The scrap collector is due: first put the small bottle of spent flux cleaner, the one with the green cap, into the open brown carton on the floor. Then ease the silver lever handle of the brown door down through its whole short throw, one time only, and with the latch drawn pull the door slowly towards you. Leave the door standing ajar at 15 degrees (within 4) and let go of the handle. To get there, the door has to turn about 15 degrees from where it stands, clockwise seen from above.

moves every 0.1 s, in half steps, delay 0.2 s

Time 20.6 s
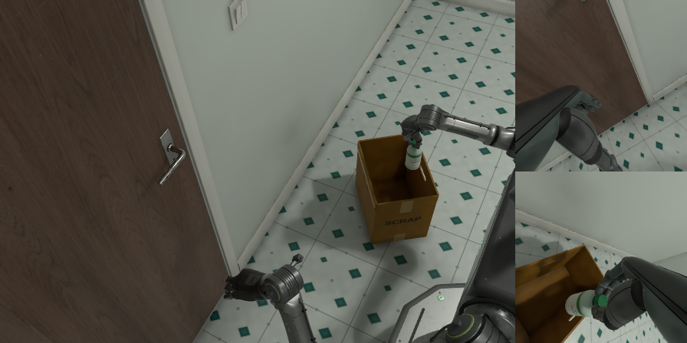C552 R618913584525597493459517590019t517538647i525573649m505576649r485570645l467572630e696865533 L468854408500600500586500449114t518513647i525376648m505376649r485375645l467377622e513866346

R502574498
R502598498
R500614498
R500624498
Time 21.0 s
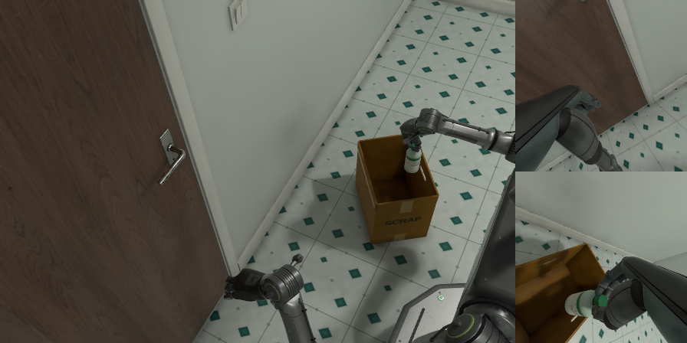C552 R618924584525596493459517590019t517537647i525573649m505576649r485570645l467572630e693871527 L468854408500600500586500449114t518513647i525376648m505376649r485375645l467377622e513866346

R500630496
R500630496
R500632496502500500500
R500630498t502516495m500491496
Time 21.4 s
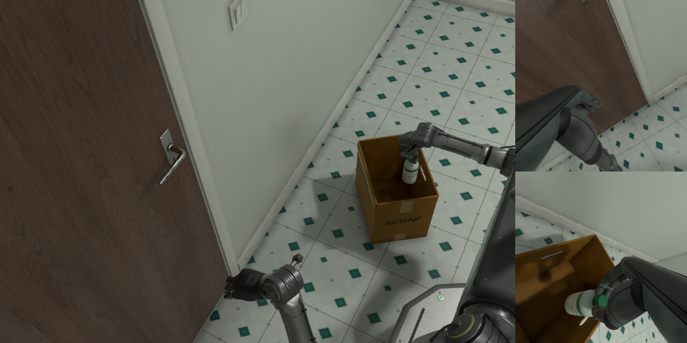C552 R618943584526596493459518590019t517537647i525573649m505576649r485570645l467572630e688880519 L468854408500600500586500449114t518513647i525376648m505376649r485375645l467377622e513866346

R500630498
R500630498
R500630498
R500626498
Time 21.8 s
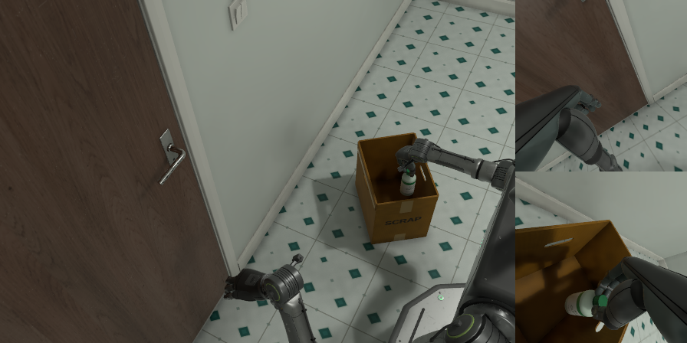C552 R618968584526596492459518590019t518538647i525573649m505575649r485570645l467572630e679886513 L468854408500600500586500449114t518513647i525376648m505376649r485375645l467377622e513866346

R500618498
R500606500
R500594500
R498576500
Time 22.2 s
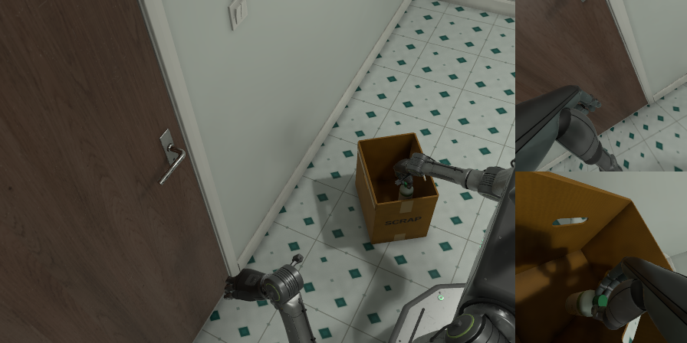C552 R619987584526596492459518590019t518538647i525573649m505575649r485570645l467572630e666888511 L468854408500600500586500449114t518513647i525376648m505376649r485375645l467377622e513866346

R498556500
R500538500
R500528498
R500518498
